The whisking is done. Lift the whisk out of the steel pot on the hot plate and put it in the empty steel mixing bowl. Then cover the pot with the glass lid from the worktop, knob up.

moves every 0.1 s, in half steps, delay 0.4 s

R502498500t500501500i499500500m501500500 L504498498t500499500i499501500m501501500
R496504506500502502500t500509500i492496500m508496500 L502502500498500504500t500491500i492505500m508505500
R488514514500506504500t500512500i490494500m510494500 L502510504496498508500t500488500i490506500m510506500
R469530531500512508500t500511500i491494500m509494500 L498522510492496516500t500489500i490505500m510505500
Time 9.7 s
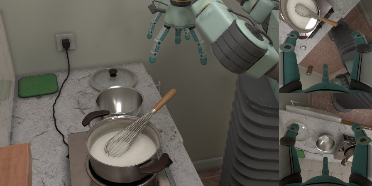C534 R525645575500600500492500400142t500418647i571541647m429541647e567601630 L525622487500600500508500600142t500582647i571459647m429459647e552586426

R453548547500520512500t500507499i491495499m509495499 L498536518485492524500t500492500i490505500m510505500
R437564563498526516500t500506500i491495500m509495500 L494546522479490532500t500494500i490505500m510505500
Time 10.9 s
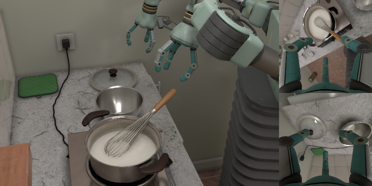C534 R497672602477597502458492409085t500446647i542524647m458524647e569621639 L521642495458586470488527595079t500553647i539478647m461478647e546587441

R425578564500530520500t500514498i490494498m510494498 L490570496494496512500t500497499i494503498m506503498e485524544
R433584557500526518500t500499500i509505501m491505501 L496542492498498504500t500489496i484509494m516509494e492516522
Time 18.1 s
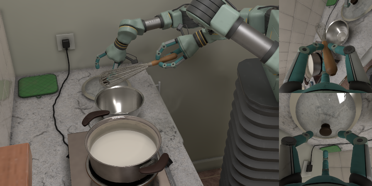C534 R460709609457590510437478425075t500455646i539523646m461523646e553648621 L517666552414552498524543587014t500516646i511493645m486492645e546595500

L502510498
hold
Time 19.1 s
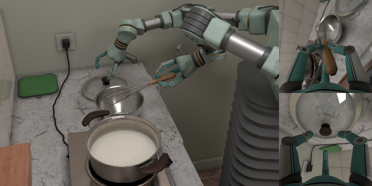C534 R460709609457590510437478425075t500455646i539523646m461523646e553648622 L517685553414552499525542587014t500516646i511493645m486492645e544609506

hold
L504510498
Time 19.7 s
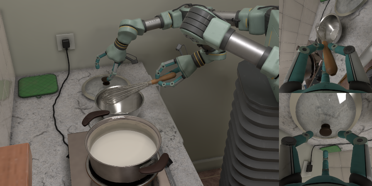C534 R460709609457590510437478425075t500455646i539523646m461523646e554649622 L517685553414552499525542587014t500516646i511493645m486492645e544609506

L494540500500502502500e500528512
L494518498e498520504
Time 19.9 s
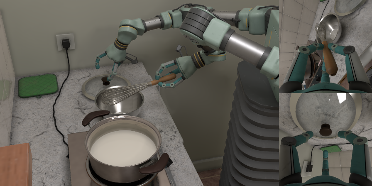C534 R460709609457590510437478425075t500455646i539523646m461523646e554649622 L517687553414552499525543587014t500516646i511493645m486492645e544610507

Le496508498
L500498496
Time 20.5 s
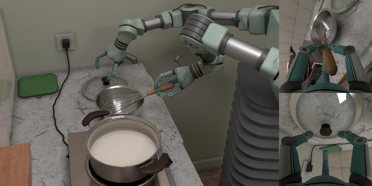C534 R460709609457590510437478425075t500455646i539523646m461523646e554648622 L516698553414551499525543587014t500516646i511493645m486492645e544617511

R496542498t500505500i496498500m504498500 Lt500501500i501500500m499500500
R490550500t500505500i496498500m504498500 L504494498t500502500i501499500m498499500
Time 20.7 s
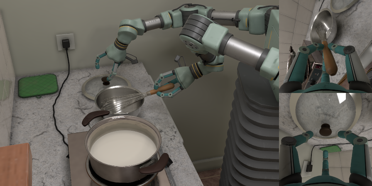C534 R460709609457590510437478425075t500455646i539523646m461523646e554648622 L516698553414551499525543587014t500516646i511493645m486492645e544616511

R488546500t500505500i496497500m504497500 L510482498t500503499i502498499m497499499
R490532500t500505500i496497500m504497500 L518464498t500503499i503498499m497499499
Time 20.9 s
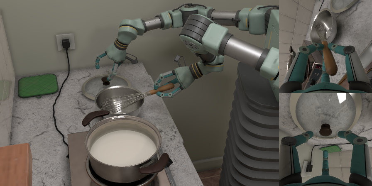C534 R460710609457590510437478425074t500455646i539523646m461523646e553649621 L516698553414551499525543587014t500516646i511493645m486492645e544616511

R496516500t500505500i496497500m504497500 L530434497t500512500i512493500m489494500
Rt500505500i496498500m504498500 L540410489500500498500t500512501i514492502m489493501
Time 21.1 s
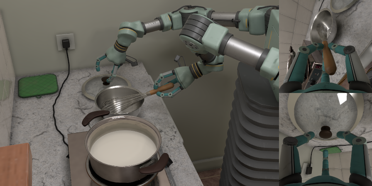C534 R459713609457590510437478425068t500459646i536521646m464521646e553651620 L516698553414552499525543587016t500517646i512493646m485491646e544616511

Rt500505500i496498500m504498500 L543396469500500494500t500509501
Rt500505500i496498500m504498500 L537398441500498488500i506497501
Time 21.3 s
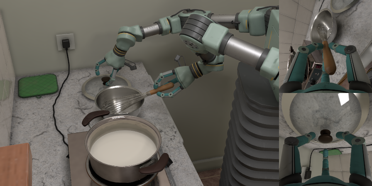C534 R458718609457590510437478425062t500462646i534520647m466520647e552654617 L516697553414551499525543587020t500519646i513492645m484491646e544616511

Rt500505500i496497500m504498500 L520420408500498482500i503499500
Rt500505500i496498500m504498500 L505444384501500476500t500501500
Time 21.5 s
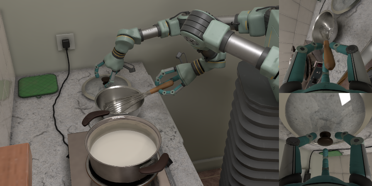C534 R457721610457590510437478425056t500465646i532518646m468518647e551655616 L518692553414551499525543587027t500523646i517490645m480489645e545612511

Rt500505500i496498500m504498500 L495464370501500474500e458474333
Rt500504500i496498500m504498500 L491474366501500472500
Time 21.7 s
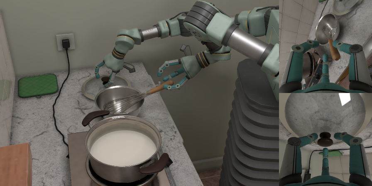C534 R457721610457590510437478425051t500468646i529517646m470517647e551655616 L522683552415553500526542587045t500531646i525485646m473485646e547604508

Rt500502500i496498500m504498500 L491478366501498472500
Rt500499500i496497500m504498500 L489478366499500472500
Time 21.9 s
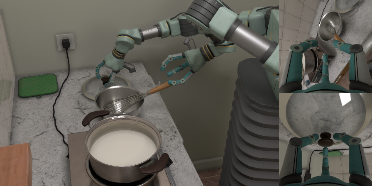C534 R457721610457590510437478425045t500472646i527516646m473516647e551655615 L525675545418557499527541587048t500532647i528484646m472484646e546596500

Ri496497500m504497500 L491478368499500472500
Ri496498500m500499500 L491478366501500472500
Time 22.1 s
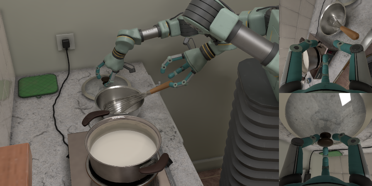C534 R457721610457590510437478425040t500475646i525515646m475514647e551655615 L524672534423563500531538587049t500533647i528484646m472484646e542592485

Ri499500500m501499500 L489478366501498472500
Rt500505499i495497498m506497498 L489478366501498472500
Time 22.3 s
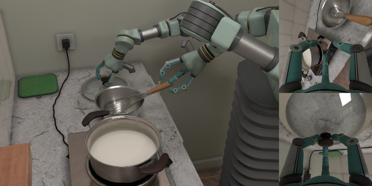C534 R457721610457590510437478425035t500476647i523513646m477513647e551655615 L523670522429570500534535587049t500533647i528484646m472484646e540592469

Rt500507497i493496496m509495496 L489478366501500472500
Ri492496496m509495496 L489478368501500472500
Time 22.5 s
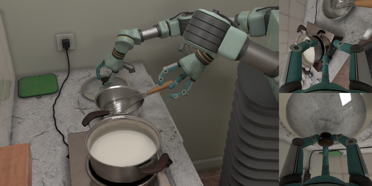C534 R457721610457590510437478425033t500475647i520512646m479513647e551655616 L522669510435576500537533587049t500533647i528484646m472484646e541591452

Rt500507497i491494495m510495495 L489478368501500472500
Rt500508497i489493495m512494495 L489478368499500472500
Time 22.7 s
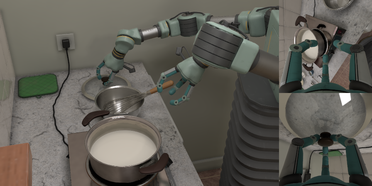C534 R457721610457590510437478425033t500474647i520511647m478512647e551655616 L521667498442581500540529587049t500533647i528484646m472484646e545592434

Rt500510497i488492494m513494494 L489478368499500474500
R504496500500500500500t500511496i486492493m515493493 L489478368499500474500
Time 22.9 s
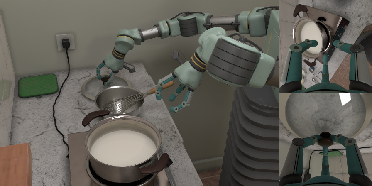C534 R457721610457590510437478425031t500476646i519511646m479512647e551655616 L520666486449586500542525587049t500533647i528484646m472484646e551594419

Rt500512495i485491492m517492492 L489480368499500472500
Ri485490492 L489480370499500472500
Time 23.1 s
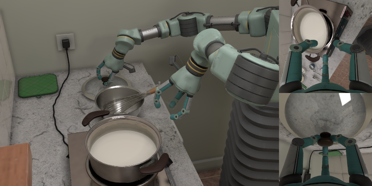C534 R457721610457590510437478425030t500476646i519511646m479511646e551655616 L519664474457590500544521587049t500533647i528484646m472484646e559597407

L489480370499500472500
Rt500511496 L489478370499500472500
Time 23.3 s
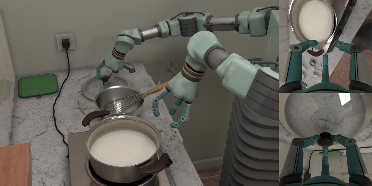C534 R457721610457590510437478425030t500477646i519511646m480511646e551655616 L518662462465594500546517587049t500533647i528484646m472484646e567599398

L489478374499500474500
L490480384499500476500e500506498
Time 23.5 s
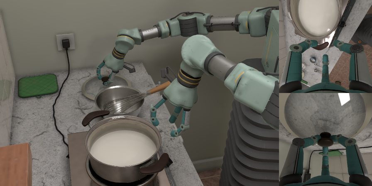C534 R457721610457590509437478425029t500477646i518512646m480511646e551655616 L517661450473596500547513587049t500533647i528484646m472484646e574602392

L492484408498500482500e490508502
L495490436498500486500e486506506
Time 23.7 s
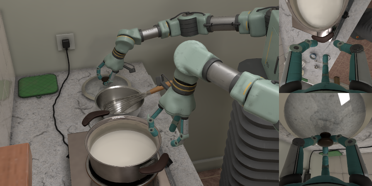C534 R457721609457590509437478425029t500478646i518512646m480511646e551655616 L516659438481598501548508587049t500533647i528484646m472484646e578604388

L499492466e486498508
hold
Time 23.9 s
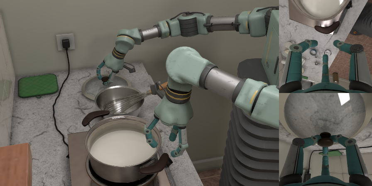C534 R457721609457590509437478425029t500478646i518512646m480511646e551655616 L515658427490600501548504587049t500533647i528484646m472484646e580604387

hold
R504496500 L504496504498502500500
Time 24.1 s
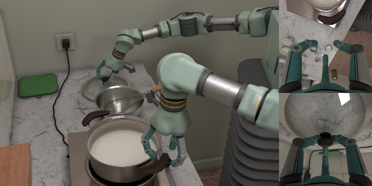C534 R457721609457590509437478425029t500478646i518512646m480511646e551655616 L515656417497600501548500588049t500533647i528484646m472484646e581605386

hold
Rm517493492
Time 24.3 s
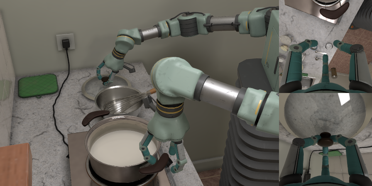C534 R457721609457590509437478425029t500478646i518512646m480511646e551655616 L514656413500600501549499587049t500533647i528484646m472484646e580605386

hold
hold
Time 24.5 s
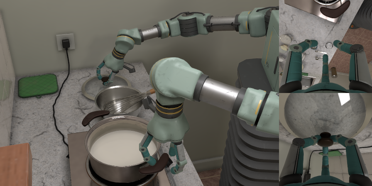C534 R457721609457590509437478425029t500478646i518512646m480511646e551655616 L514656412500600501548499587049t500533647i528484646m472484646e580605386

R504496502
R504496504 L504496504
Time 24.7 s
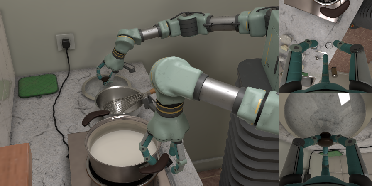C534 R457721609457590509437478425029t500478646i518512646m480511646e551655616 L514656413500600500549500587049t500533647i528484646m472484646e580605387

hold
Ri487489493m517493492
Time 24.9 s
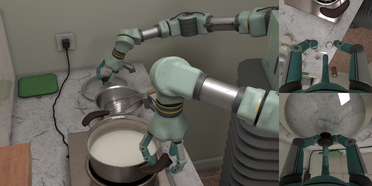C534 R457721609457590509437478425029t500478646i518512646m480512646e551655616 L514656413500600500549500587049t500533647i528484646m472484646e580605387

hold
hold
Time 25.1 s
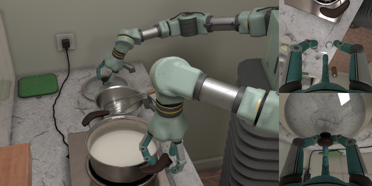C534 R457721609457590509437478425029t500478646i518512646m480512646e551655616 L514656413500600500549500587049t500533647i528484646m472484646e580605387

R506482502
R506462502 L502498502
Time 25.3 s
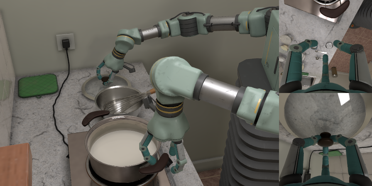C534 R457721610457590509437478425029t500478646i518512646m480512646e551655616 L514656413500600500549500587049t500533647i528484646m472484646e580605387

R508430506i485489492
R510404506t500507497i487493494m513493494
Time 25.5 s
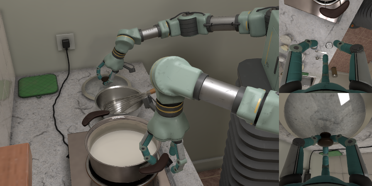C534 R457721610457590509437478425029t500478646i518511646m480512646e551655616 L514656413500600500549500587049t500533647i528484646m472484646e580605387

R512380508t500509496i484493493m513492493
R512370508i483493492m514491492
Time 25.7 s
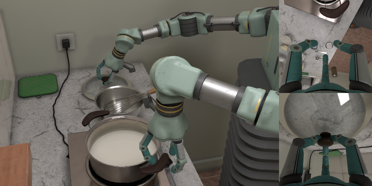C534 R457720610457590509437478425029t500478646i519511646m481512646e552655616 L514656413500600500549500587049t500533647i528484646m472484646e580605387

R512366506
R512366504500498500500
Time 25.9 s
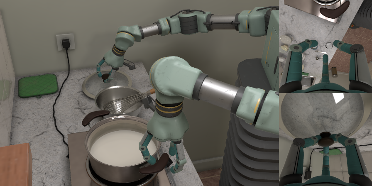C534 R457716610457590510437478425028t500479645i520510646m482513646e552652618 L514656413500600500549500587049t500533647i528484646m472484646e580605387

R512368494500496500500
R514370480500494500500
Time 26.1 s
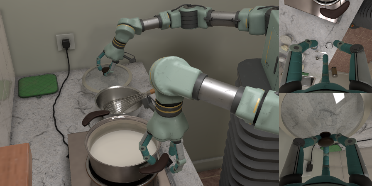C534 R458706611457590510437478425028t500479645i520510646m482513646e553647621 L514656413500600500549500587049t500533647i528484646m472484646e580605387

R519380460500490500500i482492492
R521390438500484500500e496436484
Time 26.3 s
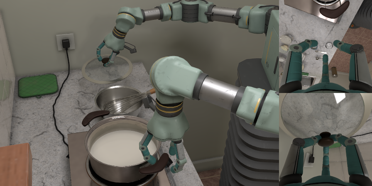C534 R459694612457590510437478425028t500479645i520510646m482513646e553640623 L514656413500600500549500587049t500533647i528484646m472484646e580605387

R524412414500478500500e492446478
R524430396500476500500i483493492e489458472
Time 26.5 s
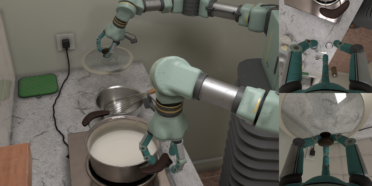C534 R459683611457590509438478425028t500479645i520510646m482512646e554634624 L514656413500600500549500587049t500533647i528484646m472484646e580605387

R526456385500474500500e483474468
R525472379498472500500
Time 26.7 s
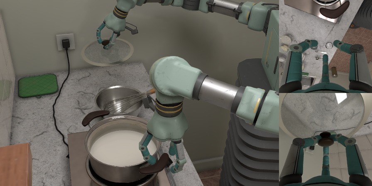C534 R460672609457590508440478423028t500479645i520510646m482512646e554628624 L514656413500600500549500587049t500533647i528484646m472484646e580605387

R525484377498470500500i482493491m515491492
R523492374500470500500 L504496502
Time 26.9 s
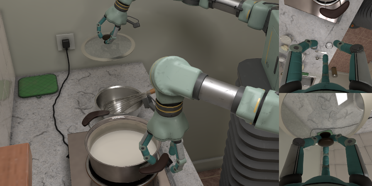C534 R462663602456590506445478419028t500479645i519511646m482512646e554622623 L514656413500600500549500587049t500533647i528484646m472484646e580605387

R525494375500472500500
R525494375500472500500
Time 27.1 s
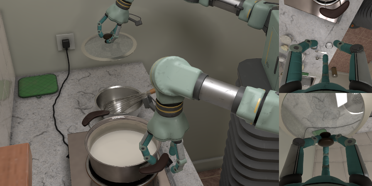C534 R464659591456590502451478415028t500479645i519511646m481512646e553619621 L514656413500600500549500587049t500533647i528484646m472484646e580605387

R525494377498472500500
R525494377498470500500
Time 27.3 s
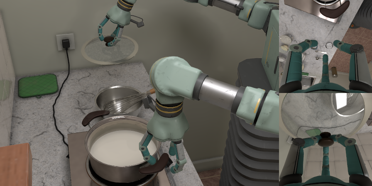C534 R466657580456590498459478411028t500479645i519511646m481512646e552618618 L514656413500600500549500587049t500533647i528484646m472484646e580605387

R523494376500470500500
R525492377500472500500
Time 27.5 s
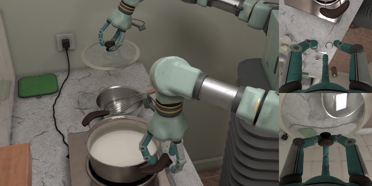C534 R468657568456590494468478408027t500479645i519511646m481512646e549618614 L514656413500600500549500587049t500533647i528484646m472484646e580605387

R525492377500472500500
R525492377498472500500
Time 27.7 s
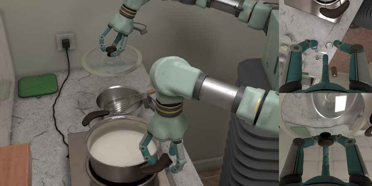C534 R470657557457590490476478406027t500479645i518511646m481512646e547618609 L514656413500600500549500587049t500533647i528484646m472484646e580605387

R523494376500470500500
R523494376500470500500
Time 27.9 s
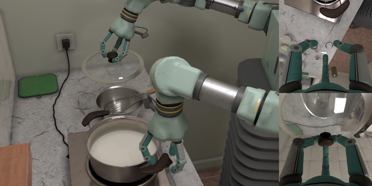C534 R472657545458590486484478404027t500479645i518512646m481512646e545618604 L514656413500600500549500587049t500533647i528484646m472484646e580605387

R525494377500472500500
R525492379498472502500
